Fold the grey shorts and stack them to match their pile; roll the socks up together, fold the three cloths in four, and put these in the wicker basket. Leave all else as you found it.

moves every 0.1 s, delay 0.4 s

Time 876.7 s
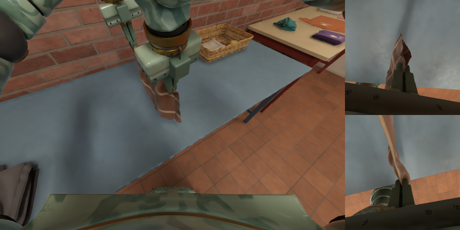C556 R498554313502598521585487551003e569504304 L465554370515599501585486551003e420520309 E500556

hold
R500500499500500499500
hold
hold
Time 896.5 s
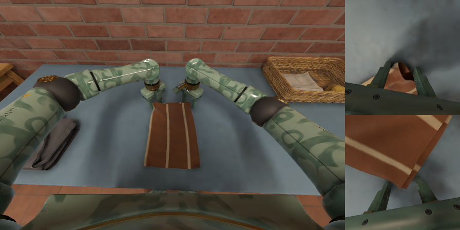C556 R522623356500600501432500574053e571569302 L477623355499600500574501568050e423555309 E500556

R496502496499500500495 L503502498500500500493
R495502496 L503502498
R496502496499499500490 L503502498500500500492
R495502496499499500490 L503502498
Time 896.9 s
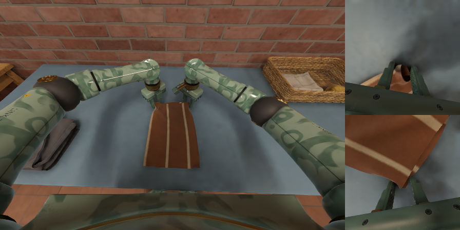C556 R522623356500600501432500574033e570569302 L478623355500600500574500567034e423555309 E500556

R496502496499499500494 L503502498500500499493
R495502496 L503502497
R495502496499500500493 L503502497500500500495
R495502496 L503502497
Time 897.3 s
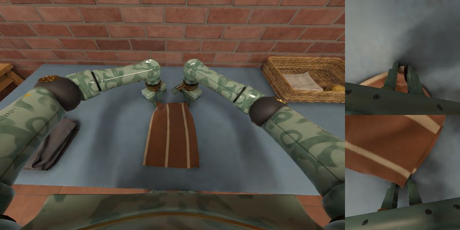C556 R521623355500600501433500574019e570569302 L479623354499600500574501568020e424555309 E500556

R495502496 L503502498500500500495
R495502496 L503502498
R495502496
hold
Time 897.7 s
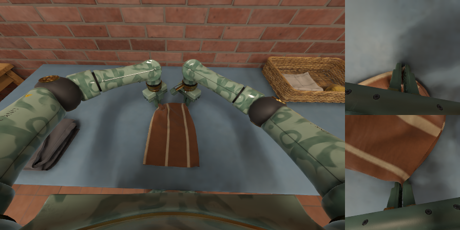C556 R519623355501600501433500574004e569569302 L480623354500600500574500567006e424555309 E500556

hold
hold
R497495497499497501500 L500495498500501500500
R497487496500495501500 L500488497501503500500
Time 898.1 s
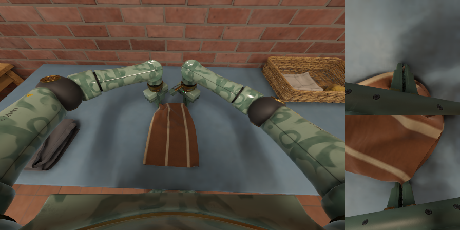C556 R518623354501600501433500574004e569569302 L481623353500600500574500567003e425555309 E500556

R500480496503495501500 L500481496504505499500
R500478495506495501500 L501478495506505498500
R500477494508495502500 L500477494507505498500
R500476493508495502500 L499476493507505498500
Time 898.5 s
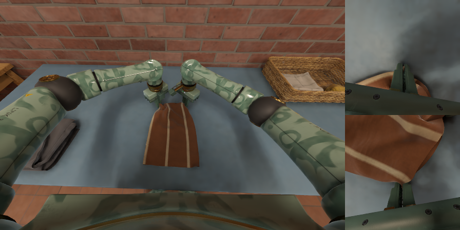C556 R518622353500600500431500572004e569569302 L481622353500600500575500567003e424555309 E500556

R500475491507496502500 L500474491508505498500
R500475489507496501500 L500475489507504498500
R500484492504497501500 L499484492504503499500
R500494497
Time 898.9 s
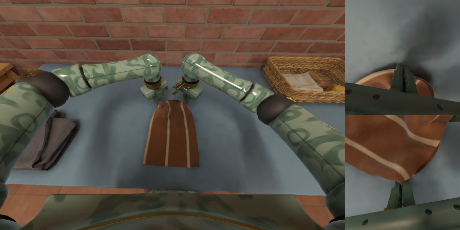C556 R518613351498600510426492567004e575567302 L481613351503600509579492560003e418551309 E500556

R500500500500500500500
hold
hold
R500499498506498499500 L500498497507501500500e494497498
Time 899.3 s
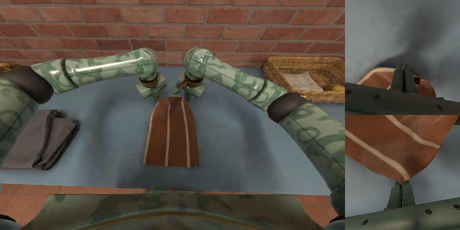C556 R518604348495598518423485562004e581564302 L481604347506598517582486555003e412546308 E500556

R500499496512497499500 L500498496513503500500
R500498493515497499500 L500498494515504500500
R500498493516497499500e509513490 L500499493515503500500
R500498494515496499500 L499499494515503500500
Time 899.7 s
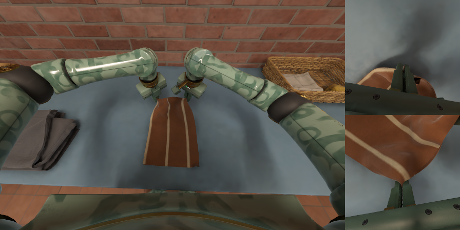C556 R518604348496598519423485562004e581564302 L481604347505598518582485555003e412546307 E500556

R500498494515496499500 L500498494515503501500
R500498494515497499500 L500497494516503501500
R500498494514497499500 L500497494515504500500
R499499496509498499500 L500498496509502500500
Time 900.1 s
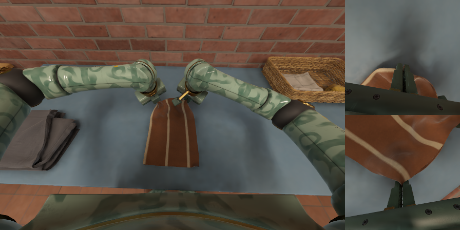C556 R518604346496592540419474553004e585568298 L480604345507592539585474546003e407547306 E500556

R499499498
L500500500500500500500
hold
hold
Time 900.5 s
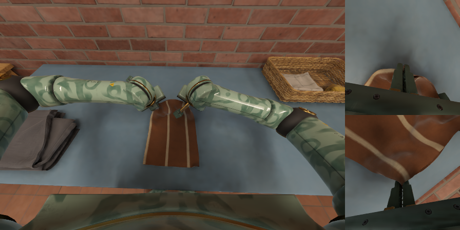C556 R517603343496581559416465542004e589573294 L480603343509581558587465535003e404550304 E500556

B499500500
B491500499
B477500498
B463500496
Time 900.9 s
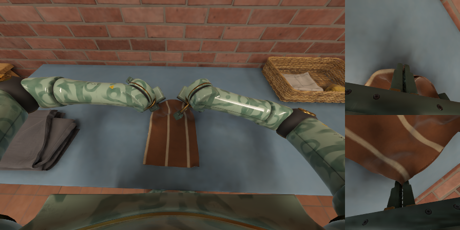C556 R517603343496581559416465542004e589573294 L480603343509581558587465535003e404550303 E500556

B452500495
B445500495
B445499495
B451499495
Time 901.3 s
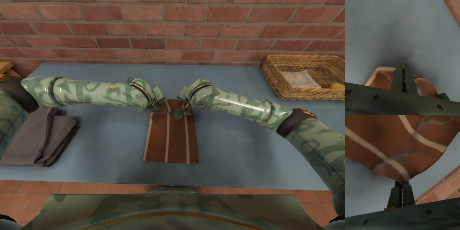C557 R517603343496581559416465542004e589573295 L480603342509581558587465535003e404550304 E500556

B461500496
B476500498
hold
hold
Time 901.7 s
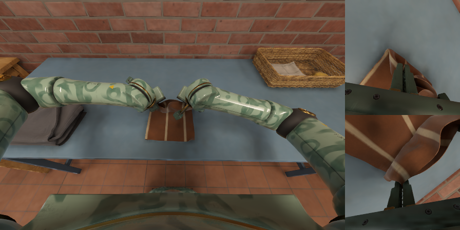C556 R517603343496581559416465542004e589573298 L480603343509581558587465535003e403550307 E500556

hold
hold
hold
hold
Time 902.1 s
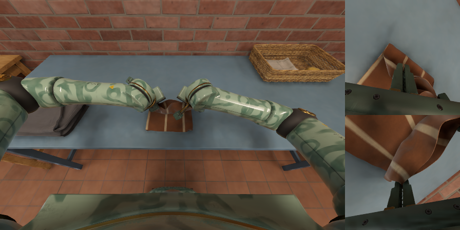C556 R517603343496581559416465542004e589573294 L480603343509581558587465535003e404550304 E500556

hold
hold
hold
hold
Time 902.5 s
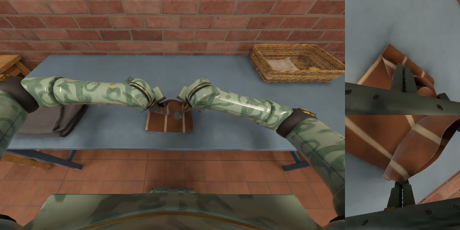C556 R517603343496581559416465542004e589573294 L480603343509581558587465535003e404550304 E500556

hold
hold
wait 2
R498503496506499499500 L497503496506501501500
R495507491511497498500 L495507491511501502500
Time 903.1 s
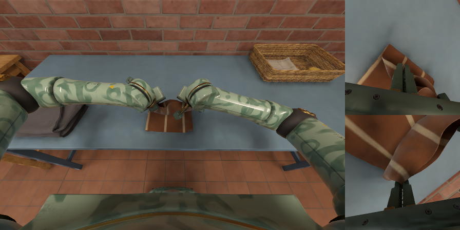C556 R517603343496581559416465542004e589573294 L480603343509581558587465535003e404550303 E500556

R494508489513497498500 L494508489514501502500
R495507489514497498500 L495507489514501502500
R497506490514496498500 L497507490513501502500
R498506489513496498500 L498507490513502502500
R499506489512497497500 L499506490513502503500
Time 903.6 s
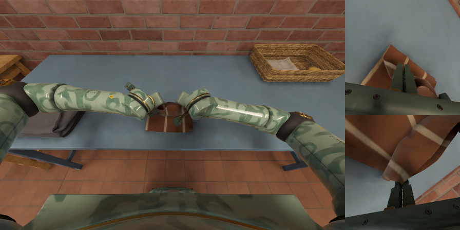C556 R516605341496574567414463536004e589576292 L479605340509574566588463530003e403553302 E500556

R499506489512498496500 L499505489513502503500
R500505490512498496500 L500505489513502504500
R500504490512498496500 L500505489512502504500
R501504489512498496500 L500505490512502504500
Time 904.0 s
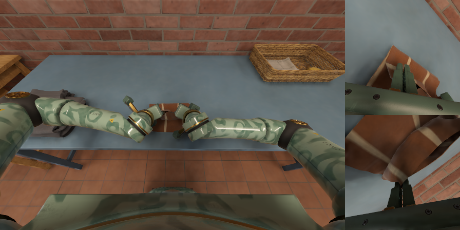C556 R515608337494560580411460523004e590580288 L477608336508560579590461520003e402560300 E500556

R500504489511498496500 L500504490511502504500
R500502494507499498500 L500501493507502502500
hold
L500500500
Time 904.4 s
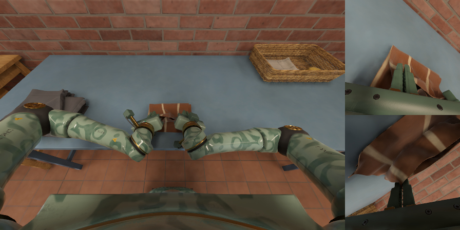C556 R514610332495545589408463514004e589584285 L477610331508545589592462511003e404568297 E500556

hold
hold
hold
R502500495 L498500496
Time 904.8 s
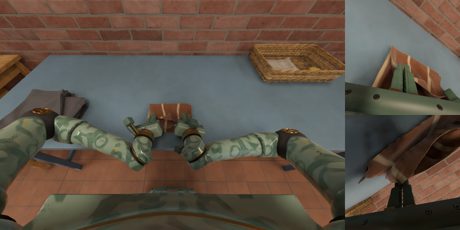C556 R514611330495537593407464509004e589586283 L477611329509537592593464505003e404572295 E500556

R504500492 L496500493
R504500494 L497500494
hold
hold
hold
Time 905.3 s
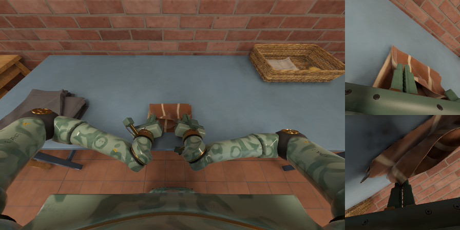C556 R515612329495538592407464509004e590586283 L477611328509538592593464505003e404572295 E500556

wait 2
R500500500500500500506 L499500499500500500510
L499500499500500500507
hold
L500499500
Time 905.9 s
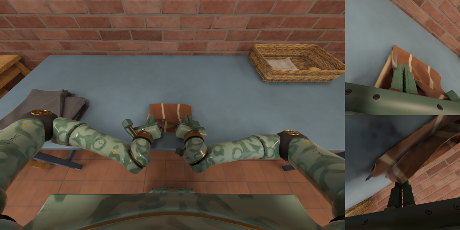C556 R516612328495538593407464509004e591587282 L476612328509537592593464505003e403573294 E500556

R500499499500500500510 L500499500500500500510
hold
R500500500500500500510 L500499499500500500510
R500500500
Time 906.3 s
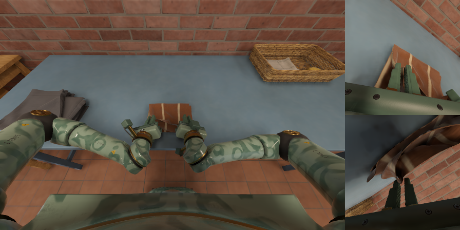C556 R516612328495538593407464509010e591587282 L476612327509538592593464505010e403572294 E500556

L500500500
hold
hold
hold
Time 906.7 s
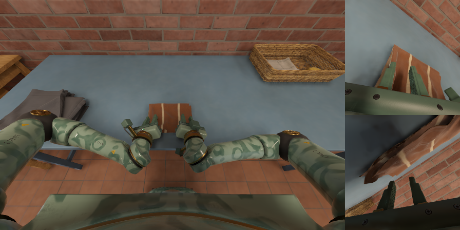C556 R516612328495538593407464509030e591587282 L476611327509538592593464506030e403572294 E500556

hold
R502491503494502503505 L498491503494498497505e497491503
R504483505488503506510 L496483505488496494510e491483505
R504483506486504508500e505492505 L496483506486496492500
R504486507486505508503 L497487506486495492504
R502491508487506508500 L499491507486494492500
